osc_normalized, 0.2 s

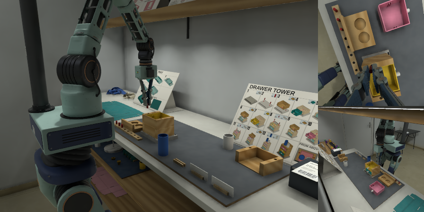R 421 228 178, 0 -1 -100, 100 -1 0, 9. Base. Camera -213 -849 466, 53 81 -24, 83 -55 -1

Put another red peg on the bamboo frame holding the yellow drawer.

[0.001, -0.001, -0.009, 0.000, 0.000, 0.000, 1.00, 0.000, 0.000, 0.000]
